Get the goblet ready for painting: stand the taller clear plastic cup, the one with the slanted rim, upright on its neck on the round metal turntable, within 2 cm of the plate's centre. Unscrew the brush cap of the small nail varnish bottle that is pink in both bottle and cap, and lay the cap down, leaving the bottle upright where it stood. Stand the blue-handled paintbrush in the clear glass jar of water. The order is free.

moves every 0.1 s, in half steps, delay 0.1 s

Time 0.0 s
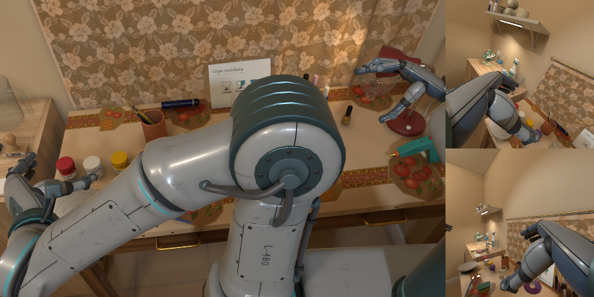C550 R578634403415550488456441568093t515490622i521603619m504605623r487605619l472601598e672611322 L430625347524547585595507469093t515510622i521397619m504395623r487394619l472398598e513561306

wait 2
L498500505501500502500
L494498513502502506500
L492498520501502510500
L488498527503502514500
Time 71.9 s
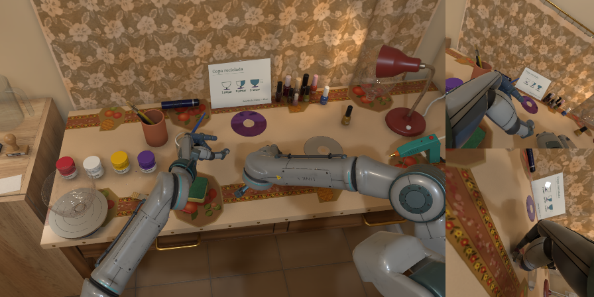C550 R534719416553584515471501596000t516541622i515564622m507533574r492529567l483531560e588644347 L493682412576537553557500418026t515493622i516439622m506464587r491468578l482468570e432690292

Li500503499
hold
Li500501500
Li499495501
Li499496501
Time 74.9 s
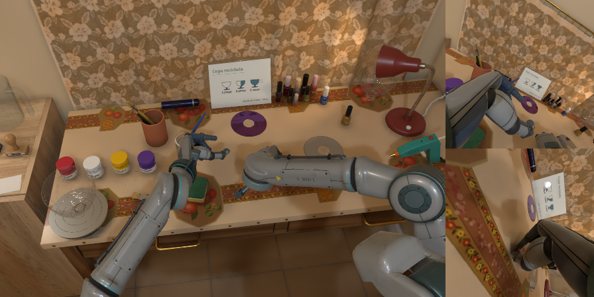C550 R534720416553584515471501596000t516541622i515564622m507533573r492529567l483531559e588645347 L493682412576537553557500418027t515493622i516439622m506464587r491468578l482468570e432690292

Rm500500502l501500502 Li500503499
hold
Li500501500
Li499496501
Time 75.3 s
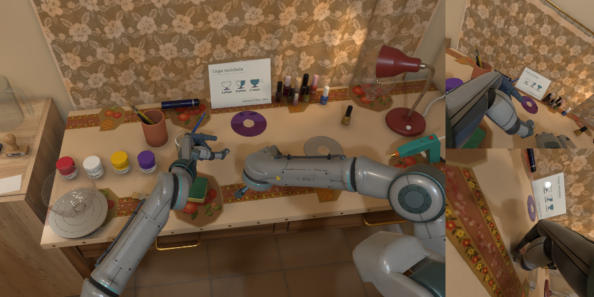C550 R534720416553584515471501596000t516541622i515564622m507533574r492529567l483531560e588645347 L493682412576537553557500418026t515493622i516441621m506464587r491468578l482468570e432690292

hold
Li501503499
Li501504499
Li500501500
Li499495501
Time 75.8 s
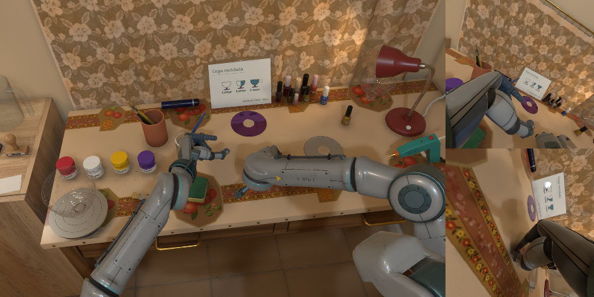C550 R534720416553584515471501596000t516541622i515564622m507533574r492529567l483531560e588645347 L493682412576537553557500418026t515493622i517441621m506464587r491468578l482468570e432690292

Li499496501
Li500503499
hold
Lt500495501i500495501
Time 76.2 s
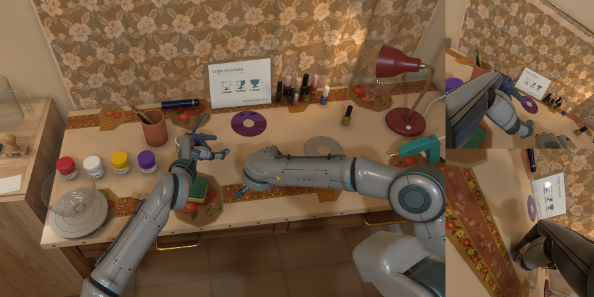C550 R534720416553584515471501596000t516541622i515564622m507533574r492529567l483531560e588645347 L493682412576537553557500418026t515493622i516439622m506464587r491468578l482468570e432690292

Lt500498500i499474501
Li499475501
hold
hold
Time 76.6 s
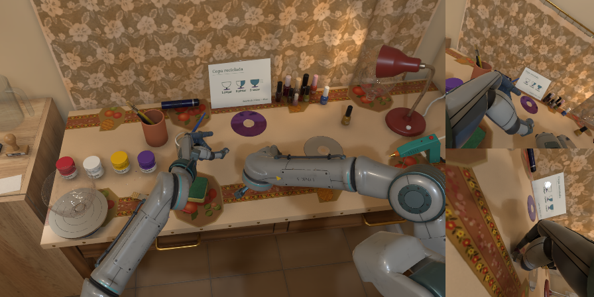C550 R534720416553584515471501596000t516541622i515564622m507533574r492529567l483531560e588645347 L493682412576537553557500418035t515491622i515417623m506464587r491468578l482468570e432690292

hold
Rt501504498i500497499r499500500 Lt500496500i500505500
Rt500501500i500499500m500500501r499500500l500500501
Rt500498500i500501500m500500499r500500499l500500499 Li500505500
Rt500496500i500503500m500500499r500500499l500500499 Lt500498500i500506500
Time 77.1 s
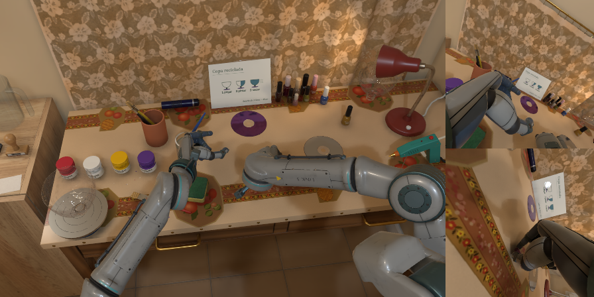C550 R534720416553584515471501596000t516541622i515565623m507533574r492529568l483531560e588645347 L493682412576537553557500418032t515488622i515419623m506464587r491468578l482468570e432690292

Rt500489500i500505500m500500502r500500501l501500502 Li500506500
Rt500487500m500500506r500500503l500501506 Lt500498500i500505500
Rt500487500i499500500m500501505 Lt500497500i500504500
Rt500491500i500497500m500500507r500501503 Lt500496500i499504500
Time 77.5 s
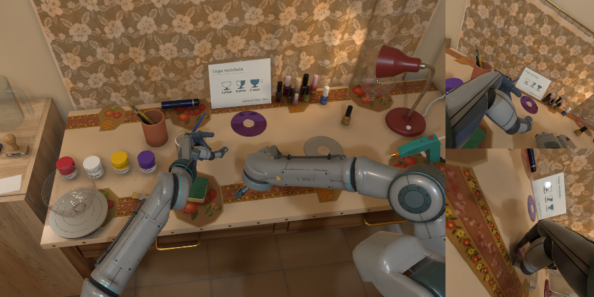C550 R534720416553584515471501596004t515532622i515569623m507533576r492529569l482531562e588645347 L493682412576537553557500418026t515486622i516425623m506464587r491468578l482468570e432690292

Rt500499500m500501506r500501503l500501502 Lt500496500i499504500
Rt500503500r500501503l500501502 Lt500496500i500504500
Rt500504500i500499500m500501503r499501503l500501502 Lt500497500i500505500
Rm500502503r499501505l501501505 Lt500496500i501505500
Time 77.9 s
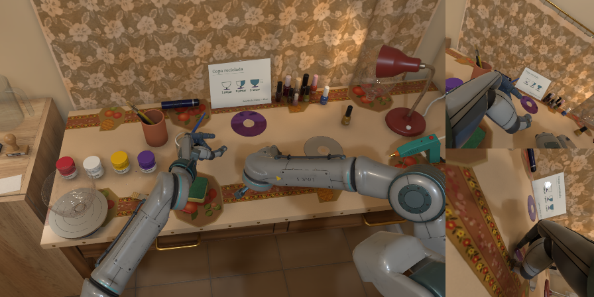C550 R534720415553584515471501596009t515526622i515567623m507534584r492530573l482532566e588645347 L493682412576537553557500418019t515482622i515430623m506464587r491468578l482468570e432690292

Rr500501503 Lt500495500i501505499
Rr500500502 Lt500495500i501505499
Rl500500501 Lt500495500i500502500
Rl500500501 Lt500495500i499498501
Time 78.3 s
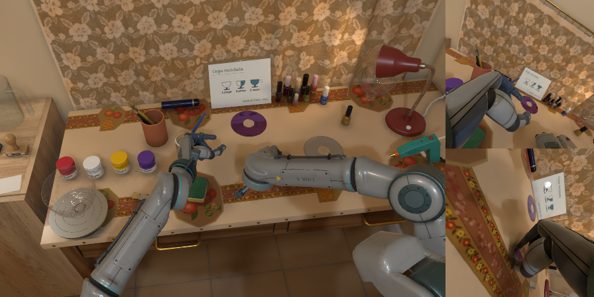C550 R534720416553584515471501596007t515529622i515566623m507536586r491531578l482533570e588645347 L493682412576537553557500418011t515476622i516437622m506464587r491468578l482468570e432690292

Lt500495500i499498500
Lt500495500i500502500
Lt499495500i500502500
Lt500495500i500501500
